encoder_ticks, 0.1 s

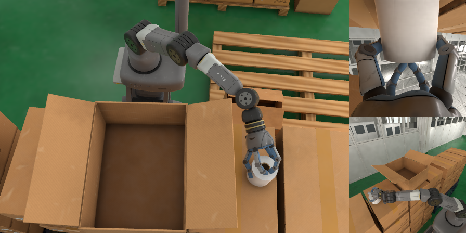R joints -50 48 45 -56 33 18, 542 464 1341, 87 34 -35, -3 74 67, 53, tips 0 -56 123, 59 0 123, 0 11 116, -11 0 116. Torso joints 374. Camera 844 215 2361, -41 -4 -91, -10 99 0
1479,2597,2559,1406,2419,2249,53,0,-56,123,59,0,123,0,11,116,-11,0,116,374

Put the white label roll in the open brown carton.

1477,2592,2561,1409,2422,2246,38,1,-39,123,28,5,121,0,11,116,-12,0,116,374
